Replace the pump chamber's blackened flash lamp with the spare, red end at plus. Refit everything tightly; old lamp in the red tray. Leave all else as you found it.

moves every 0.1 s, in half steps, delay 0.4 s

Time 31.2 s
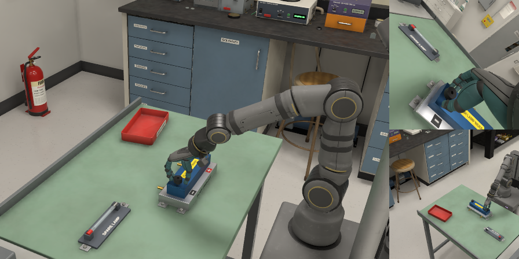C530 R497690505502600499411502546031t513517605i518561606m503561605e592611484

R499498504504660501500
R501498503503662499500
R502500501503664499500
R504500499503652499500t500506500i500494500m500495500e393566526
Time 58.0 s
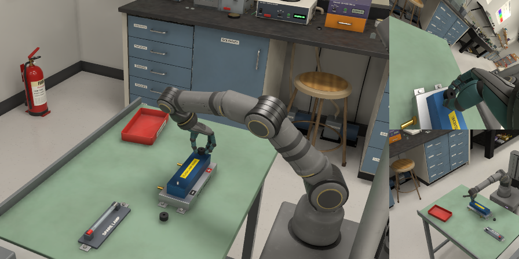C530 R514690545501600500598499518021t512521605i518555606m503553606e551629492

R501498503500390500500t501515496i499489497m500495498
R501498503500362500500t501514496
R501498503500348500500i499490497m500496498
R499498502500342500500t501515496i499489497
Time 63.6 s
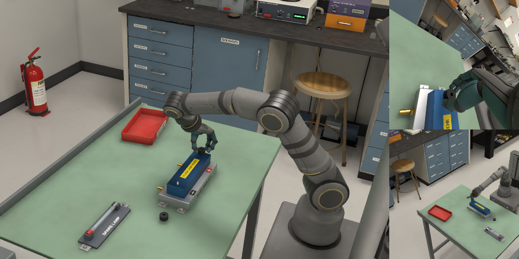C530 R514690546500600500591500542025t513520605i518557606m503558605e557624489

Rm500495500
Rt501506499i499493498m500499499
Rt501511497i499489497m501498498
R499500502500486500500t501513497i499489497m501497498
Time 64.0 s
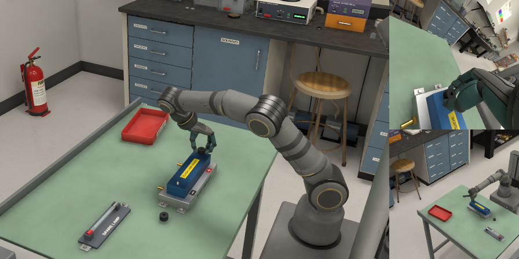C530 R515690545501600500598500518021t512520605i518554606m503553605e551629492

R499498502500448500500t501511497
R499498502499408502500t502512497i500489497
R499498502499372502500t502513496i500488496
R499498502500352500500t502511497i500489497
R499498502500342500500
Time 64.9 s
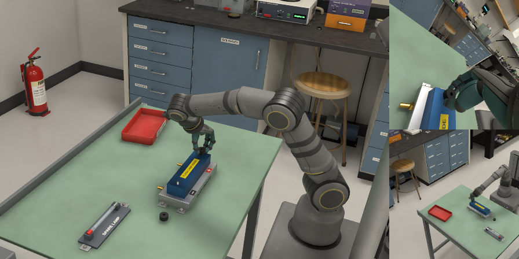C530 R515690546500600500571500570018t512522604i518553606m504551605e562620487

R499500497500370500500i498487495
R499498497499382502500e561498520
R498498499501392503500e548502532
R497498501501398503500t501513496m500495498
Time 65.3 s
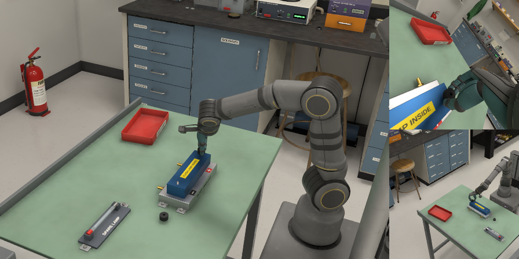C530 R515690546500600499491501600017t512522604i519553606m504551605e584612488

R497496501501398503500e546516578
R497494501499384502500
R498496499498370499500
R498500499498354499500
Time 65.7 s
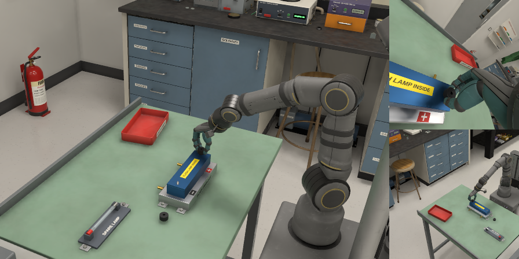C530 R514690546501600500430501571017t513524604i518555606m503552605e595611491

R498502499498346499500
R500502500498340499500
R500502500498338499500
R503502499500338500500
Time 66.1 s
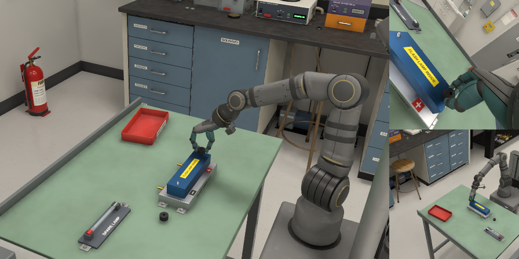C530 R514689546500600501402500518017t512523604i517554606m503552605e605615507

R503502499500344500500e377580557
R503502499500370500500
R502500501499402497500t501511497i500489496m500498499
R502500501499442497500t500504499i500496499m500499500
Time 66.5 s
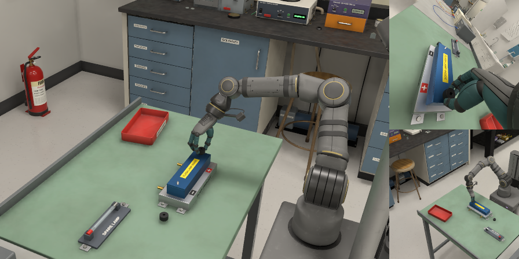C530 R514690546500600500423500437017t512523604i517554606m503551605e604634535

Rt500499500i500501500m500501500
R502500501500496500500t500499500i499501500m500501500
R502500501500514500500t500498500i500502500m500502500
R502500501500538500500t500498500i500502500m500503500
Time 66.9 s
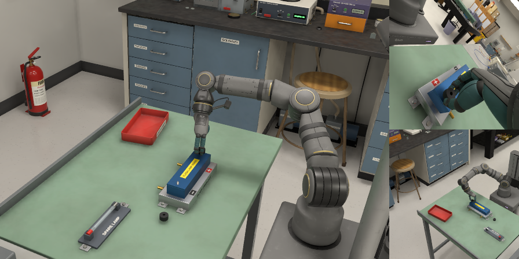C530 R514690545499600500488500401017t512523604i518554606m503551605e586645542

R502500501500564500500t500495500i500507500m500508500
R499498502500600500500i500506499m501509500e589448478
R499498502500630500500t500498500i500503499m501506500
R499498502500650500500
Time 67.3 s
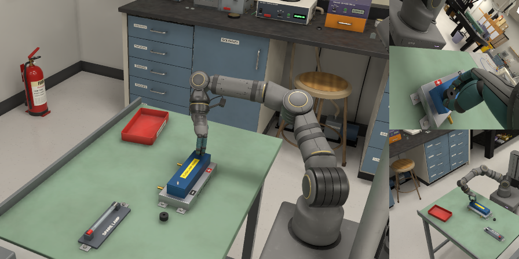C530 R514690545500600500498500400021t512521604i517556606m503553605e584647542

R500498500500660500500
R500498500499662502500
R500500500499660502500
R501502503499650502500
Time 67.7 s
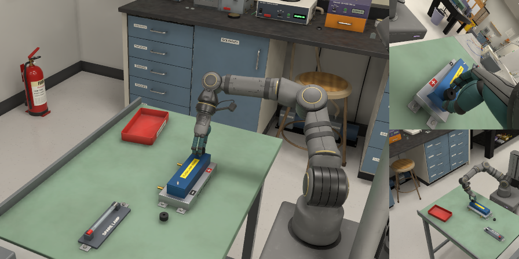C530 R514690546500600500454500411032t512517604i517562605m503561605e595640540

R501504503499636502500
R501506503500624500500e436446347
R501510503500612500500
R501510503498604499500
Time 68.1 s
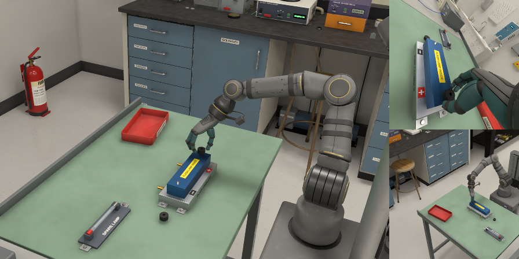C530 R514689545500600500402501479032t512517604i517561605m504561605e607623521

R499506502497602501500
R499502502499612502500
R497500501502626501500
R497496503504640501500
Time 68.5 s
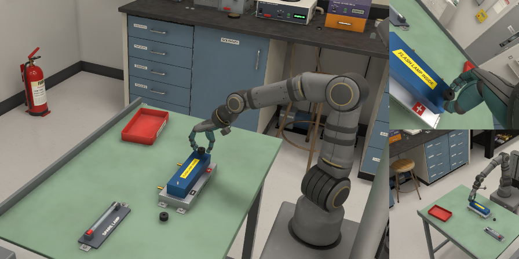C530 R514689546501600500413500548032t512517604i517561605m504561605e599612496

R497496503504652501500
R499496502504658501500
R500498500502662501500
R501500498502662501500
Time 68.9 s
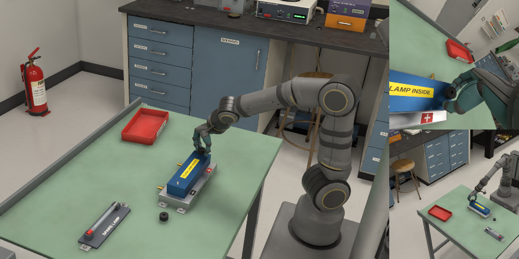C530 R515690545501600499455502589032t512517604i517561605m504561605e591611490

R499502497500662500500m500499500
R499502497501644498500t501504500i500496500m500495500
R499500497499618497500
R501500498499580497500t500504500i500496500m500495500
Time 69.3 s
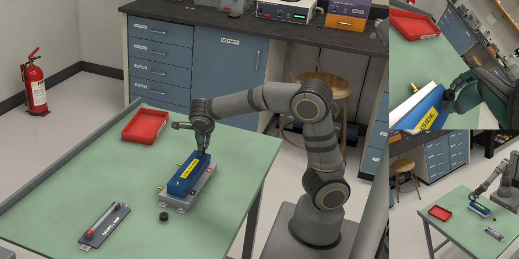C530 R515690546500600500537500593032t512517604i517561605m504561605e573615486

Rt500503500i500496500m500495500
Rt500503500i500496500m500495500
Rt500498500i500496500m500495500
Ri500501500m500495500
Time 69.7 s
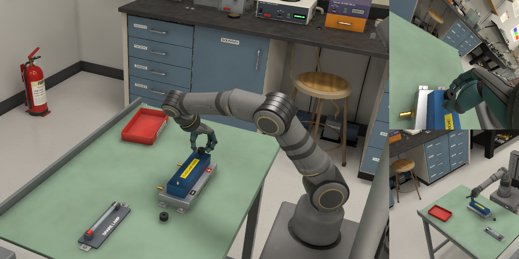C530 R514690546500600500593500536026t513520604i517558605m504558605e554626489

Rt500502500i500499500m499500500
R497500501500488500500t501509499i500495499m500499499
R499500502499452502500t501512498i500493498m500498498
R499498502499412502500t501507499i500495499
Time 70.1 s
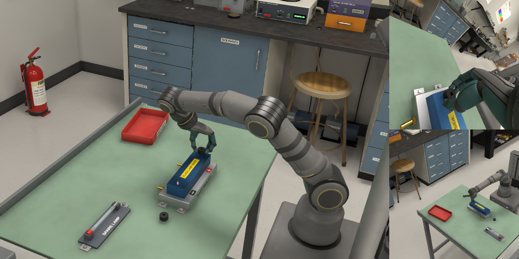C530 R515690545500600500598500518021t512521604i518555605m504553605e551629492

R501498503500376500500t500507498i500494498
R501498503500354500500t500509498m500496499
R501498503500344500500t500510497i499494498
R500498500500338500500t500512497i499494498
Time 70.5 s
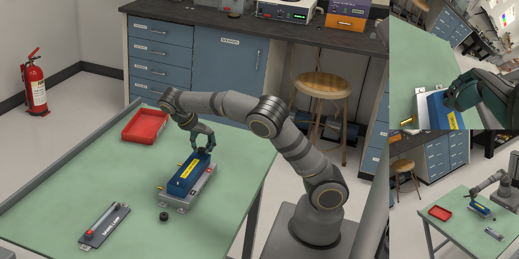C530 R514690545500600500595500530018t513522604i518554605m503552605e551629491

R500500500500338500500t500514496i499493498
R500500500502342501500t500515495i500492497m501496498
R500500500501356503500
R500498500499368502500t500515496i500491497
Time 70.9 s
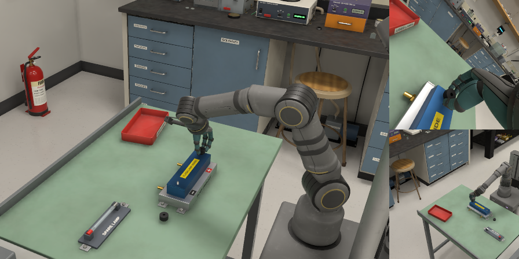C530 R515690546500600499556500583018t513521604i518553605m503551605e567618486

R500498500499382502500t499514496
R499496502501392503500e546502527
R499496502501398503500
R499496504501400503500t500512497i499489497m500493497e541512568
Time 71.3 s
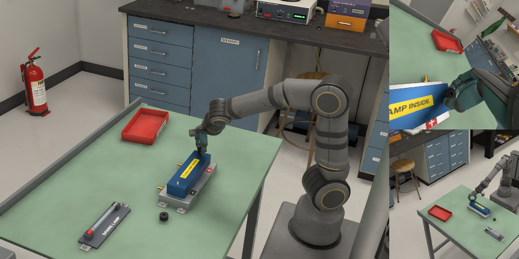C530 R514690546500600500464501593017t514523604i518554605m504552605e588611489

R499494504499390502500
R499496502499380502500
R499500502498364499500
R499502502500352500500
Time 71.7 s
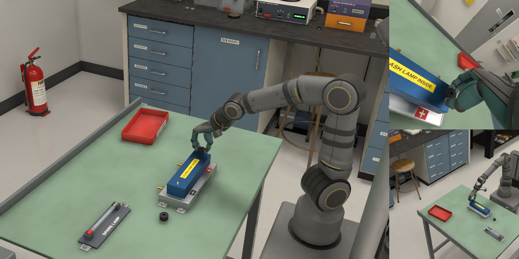C530 R514690545501600500417500556017t512524604i518555605m504553605e597611492

R499502502500344500500
R499502502500340500500
R500502500500340500500
R500502500501340498500
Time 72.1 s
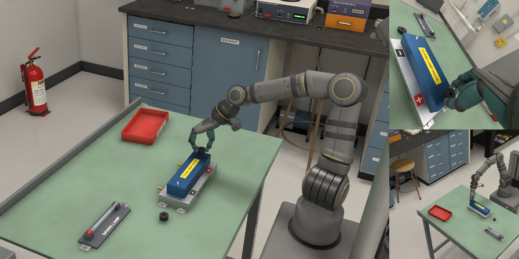C530 R514689545500600500400500493018t512523604i518554605m503552605e606618512

R500502500498360499500t500514496i499491497m501495499e380566539
R500500500499390497500t500513496i499492497m500496499
R500500500500430500500t500506499i500496499m500498500
Rt500499500i501500500m500500499
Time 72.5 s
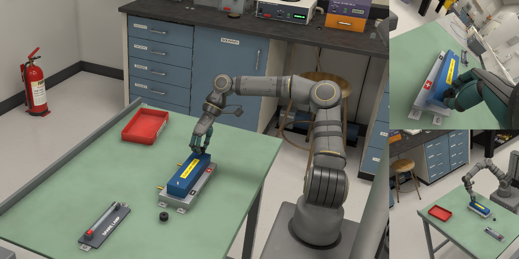C530 R514690545499600501442500419017t513523604i518554605m503552605e601636536

R499500502500492500500i500501500m500501500
R499498502500508500500t500499500i500502500m500502500
R499498502500532500500t500498500i500503500m500503500
R500496500500556500500t500496500i500504500m500504500
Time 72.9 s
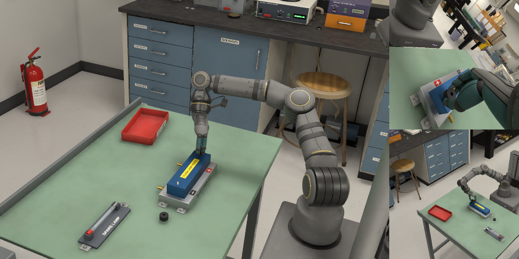C530 R514690545500600500497500400018t513522604i518554605m503552605e584645542

R500496500500590500500i500505500m500507500
R502496501500622500500t500498500
R501498503500644500500e609414434
R501498503500656500500
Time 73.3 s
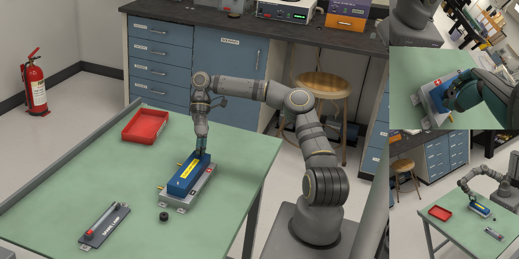C530 R514690545500600500491500400023t513520604i518557605m503554605e584645542

R499500502500662500500i499500500
R500500500499662502500
R502502501499652502500
R501502503499638502500
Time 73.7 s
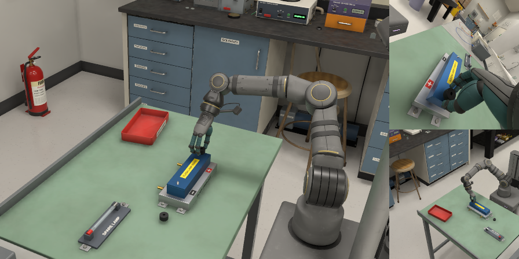C530 R514690546500600501433501426031t513517604i518561605m503561605e598637537

R501506504500626500500e442444349
R501508503500614500500
R501510503498604499500
R499506502497598501500
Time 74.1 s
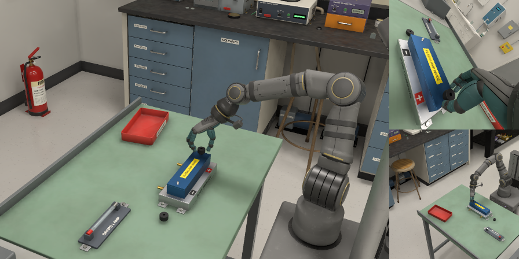C530 R514689545500600500400500503031t513517604i517561605m503561605e606619515

R497502501499604502500
R497500501501616503500
R497496503504632501500
R499496504504646501500
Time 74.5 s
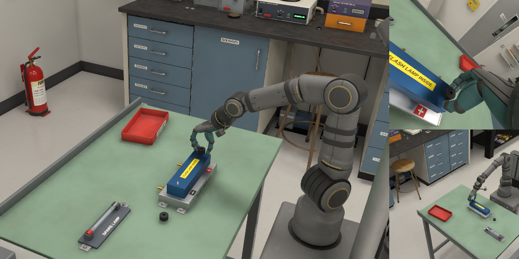C530 R515690546501600500421501561031t513517604i517561605m503561605e597611494

R499496504504656501500
R500498500502660501500
R499500497502662501500
R499500497500662500500
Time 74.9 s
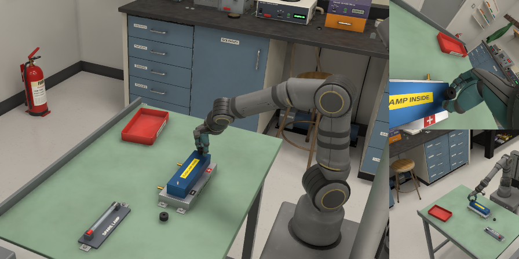C530 R515690546501600499473501596031t513517604i517561605m503561605e590611489

R499502497500654500500t500504500i500497500m500497500
R499500497501632498500t500505500i500496500m500496500
R501500498501600498500t500505500i500496500m500496500
R501500498499560497500t500504500i500496500m500496500
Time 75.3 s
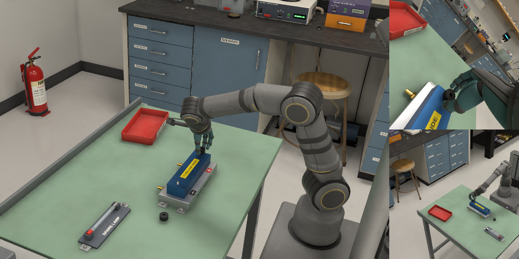C530 R515690546500600500557500582031t513517604i517561605m503561605e570616487

Rt499500500i500496500m500496500
Rt500499500i500496500m500496500
R499498502500502500500i500501500m500496500
R499498502m500496500
